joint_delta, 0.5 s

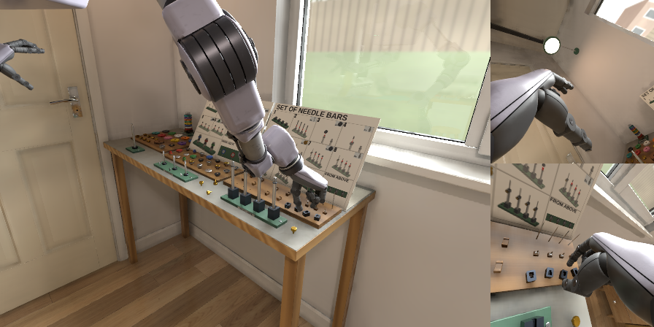R joints -37 36 83 -15 -42 104, 188 -603 46, 1 -2 -100, 35 -94 2, 14, tips 15 26 124, 22 67 125, 5 43 74, -11 40 66, -27 37 60. L joints -58 15 135 1 28 -1, 289 257 393, 92 -15 -37, -34 20 -92, 96, tips 15 12 123, 26 -105 124, 5 -106 125, -16 -106 122, -40 -102 103. Torso joints 716. Base. Camera -524 -527 434, 93 13 -35, 15 -99 1

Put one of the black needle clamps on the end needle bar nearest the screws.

R528477456481524492501t500500500i500500500m500500500r500500500l500500500 L500500500501500500500t500500500i500500500m500500500
